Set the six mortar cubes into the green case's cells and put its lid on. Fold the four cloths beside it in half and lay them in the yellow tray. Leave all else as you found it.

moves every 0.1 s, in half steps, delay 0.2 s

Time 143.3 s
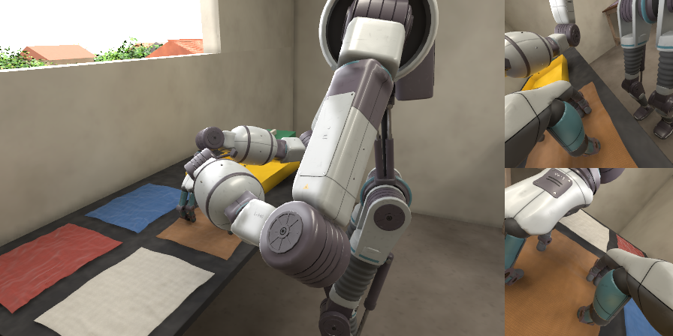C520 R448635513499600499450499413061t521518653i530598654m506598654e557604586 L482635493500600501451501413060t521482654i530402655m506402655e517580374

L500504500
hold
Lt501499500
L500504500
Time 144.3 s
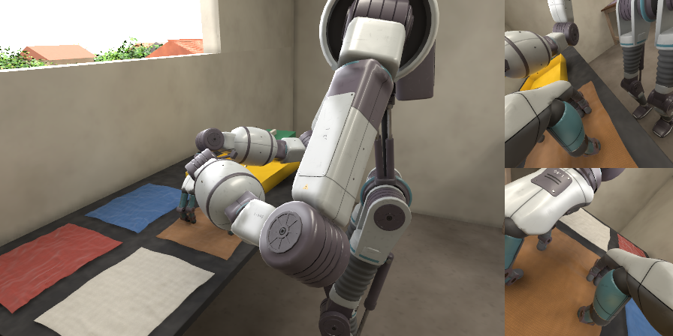C520 R448637513500600500450500413061t521518653i529598654m506598654e557604586 L482636493499600500450499413060t521482653i530402655m506402654e517580374

Ri501500501 L500506500
hold
Rt500500499 Li501500500
R500506500m500501500
hold
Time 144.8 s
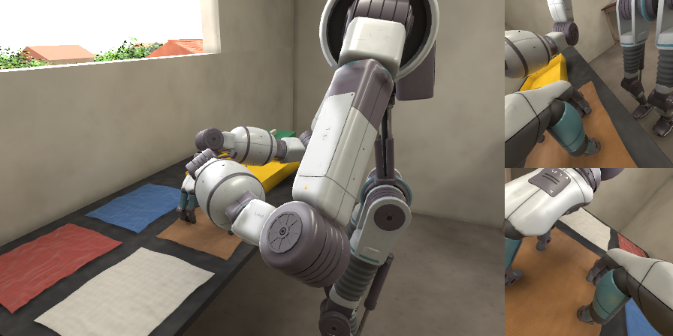C520 R448636513500600501450500413060t522518654i530598655m506598655e557604586 L482636494499600500450499413060t521482653i530403655m506402654e517580374

Rm499502500
Ri501501500 Lt500499499i500499499m499500500
hold
Rt500501500i500499500m501500500 Lt500499500i500501500
R500504500500500500500t500506500i500496500m500498500 L498504498t500492500i500505500m500502500
Rt500501500i500498500m500499500 Lt501483499i500511500m501505500
R502504500t500504500i500496500m500496500 Lt502475496i500516498m501508499
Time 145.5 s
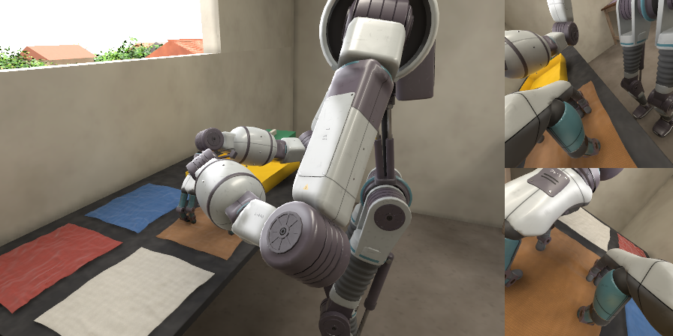C520 R448636513500600501450500413061t522518653i530598655m506599654e557604586 L483636494499600500450499413060t521483653i530402654m505403654e517580374

Rt500505500m500498500 Lt502477496i500514498m500510499
R500506500t501514498i500490498m500496499 Lt501487497i500510498m500509499
Rt501523496i500484497m500493498 L498504500t498517503i500490502m500498501
R500500500500500500500t501523496i500485498m500492499 L500500500500500500500
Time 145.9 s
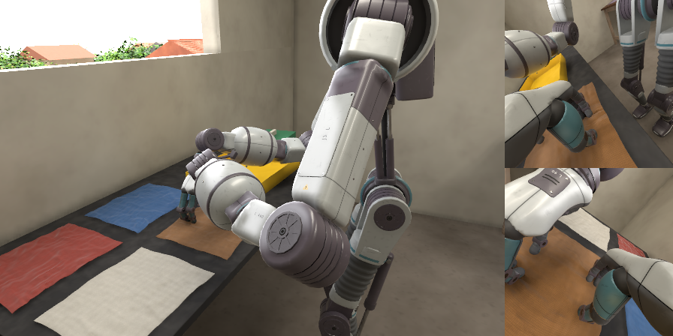C520 R448636513499600500450500413055t521521653i530597655m506596654e557604586 L482636494499600500450499413028t523460650i530417653m506408653e517580374

Rt501518496i500490498m500492499 Li500487502m500493502
Rt501511498i500492499m500493500 Lt500508501i500490501
Rt501508499i500493499m500493500 Lt500504501m500499501
Rt500506499i500494499m500494499 Lt500502500
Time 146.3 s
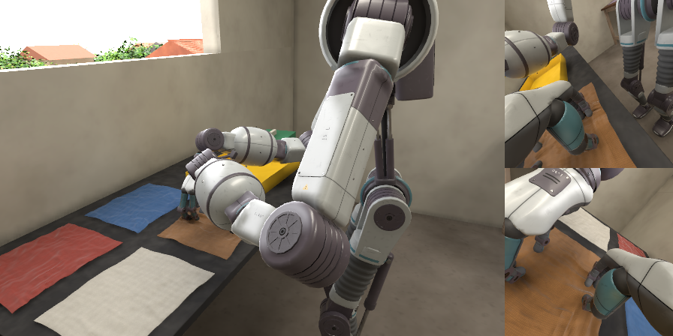C520 R448637513499600500450500413023t522542650i530581652m506589653e557604586 L482636493499600500450499413043t521473653i530412654m506408654e517580374

Rt498482505i500509503m500501502 Li500496501
Rt498474506i500514504m500506502
Rt498476504i500517503m500510502 Lt500499500m499498500
Rt499486501i500511501m500509501 Li500498500
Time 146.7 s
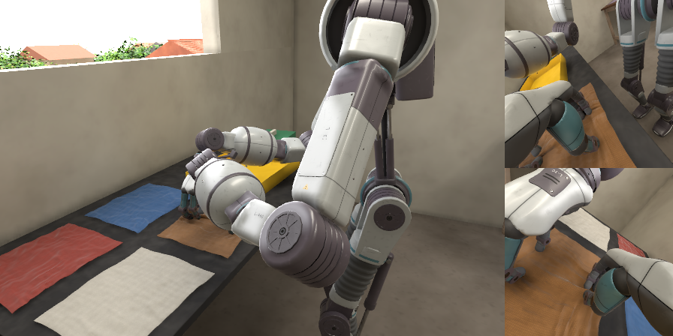C520 R448636513499600500450500413010t523548649i530575652m506581653e557604586 L482636493499600500450499413051t521478653i530406655m506408655e517580374

Rt500492500m500506500
Ri500503500 Lm500499500
Li500498500
Li500499500
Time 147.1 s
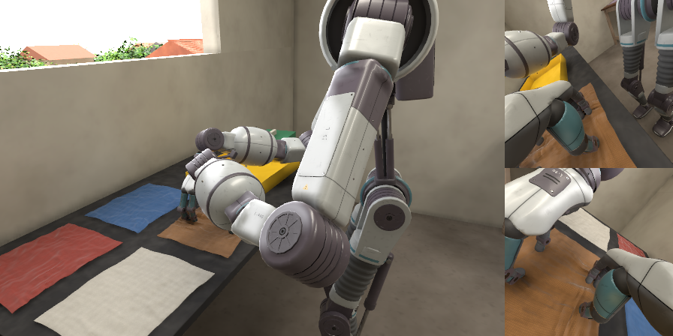C520 R448636513499600500450500413048t521524653i530592655m506592655e557604586 L482636493499600500450499413051t521478653i530406655m505406655e517580374

hold
R498500500 L498502502
hold
R498504500 Lm501500500
R500506500t500501500 L500504500
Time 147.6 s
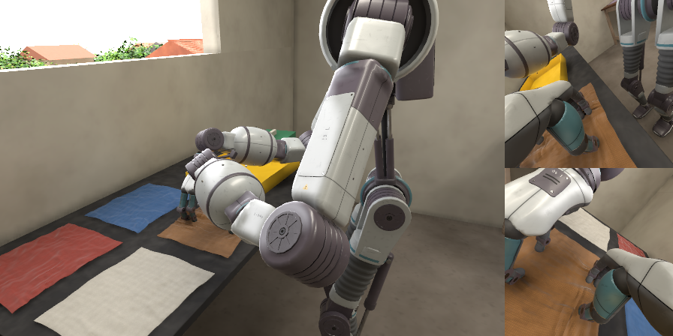C520 R448636513499600500450500413051t521522653i530593655m506593655e557604586 L482636494499600500450499413051t521477653i530406655m505406654e517580374

R500508502t500505500i500496500m500496500 Lt500496500i500503500m500503500
Rt500507500i500495500m500495500 L500506500t500495500i500505500m500505500
Rt500506500i500494500m500495500 Lt500495500
Rt499501500i500494500m500495500 Lt500495500i500505500m500505500
Ri500494500m500495500 Li500506500m500505500
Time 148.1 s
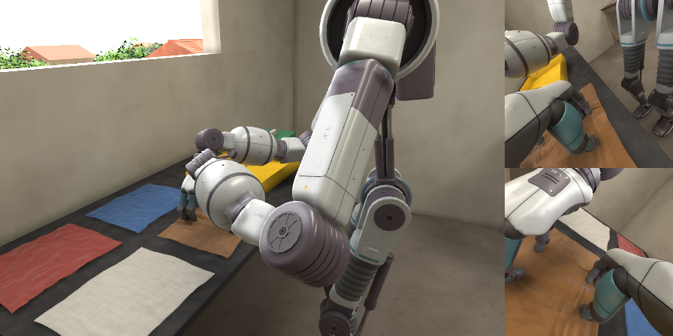C520 R448636513499600500450500413047t522523654i530590655m506590655e557604586 L482636494499600500450500413047t521475653i530407655m506408654e517580374

Ri500494500m500495500 Lt500495500m500505500
R500506500i500493500m500494500 Lt500495500i500507500m500505500
Ri500493500m500494500 L498506498t500494499i500508499m500505500
Ri500492499m500494499 Lt500494499i500508499m500505500
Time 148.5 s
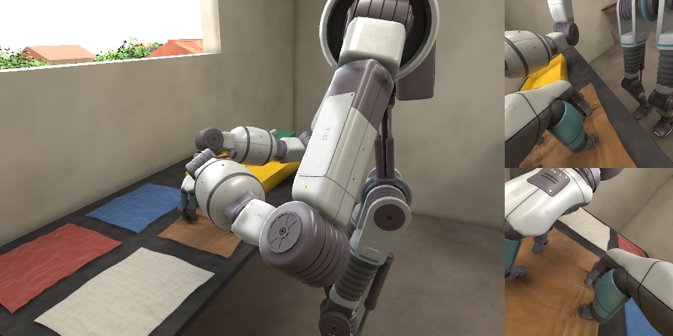C520 R448636513499600500450500414043t522522654i530585655m506585655e557604586 L482636494499600500450500413041t521472654i530408655m506414654e517580374

Ri500490499m500494500 L497504495t500495500i500509499m500505500
Ri500490499m500495500 L497504495m500505500
Ri500493499m500495500 Lt500497500i500507499m500505500
Ri500493500m500495500 Lt500496500i500506500m500505500
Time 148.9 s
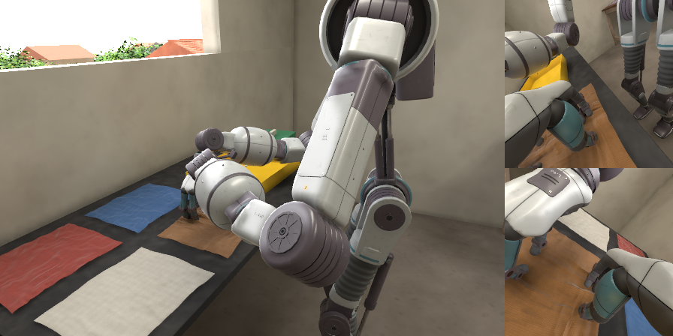C520 R448636513499600500450499414037t521523654i530581656m506578654e557604586 L482636494500600500450500413032t521467653i530411655m506420654e517580374

Ri500493500m500495500 L500506500t500496500i500505500m500505500
Ri500494500m500495500 Lt500495500i500505500m500505500
Ri500492499m500495500 Lt500494500i500506500m500505500
R500508502i500491499m500495500 L498506500t500492499i500507499m500506499
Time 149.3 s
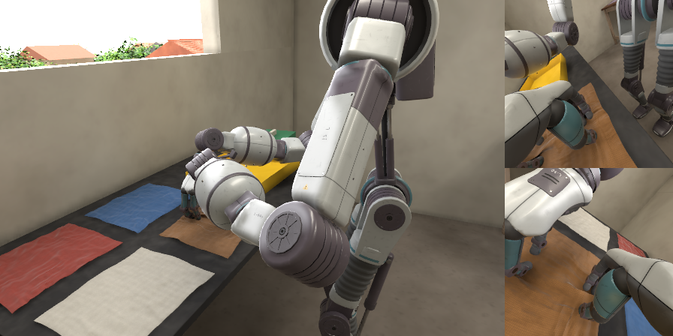C520 R448636513499600500450500414028t521523654i530572655m506572655e557604586 L482636494499600500450499413022t521464654i530419655m506426655e517580374

Ri500491498m500495500 Lt500491499i500508499m500506499
Rm500494500 L498504498t500493499i500509499m500505500
Rt500510499i499495498m500499499 Lm500504500
Rt501519497i499492497m500497498 L498506498t501499499i500508499m500504500
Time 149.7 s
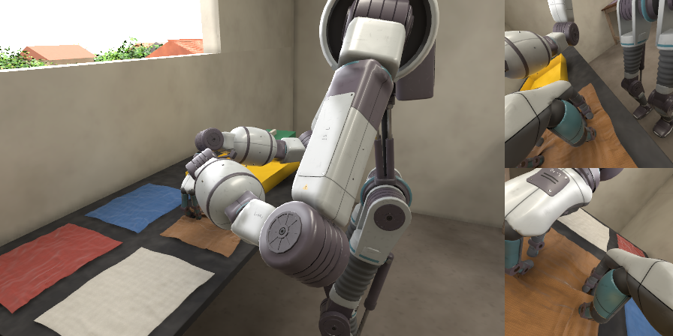C520 R448636513499600500450500414021t521524654i530564655m506565655e557604586 L482636494499600500450500413011t521459654i530422655m506433654e517580375

Rt502528494i499487494m501494496 Li500508499m500504500
Rt502529493i499486494m501493497
Rm501494498 Li500508499
Rt502520494m500496499 Li500508499
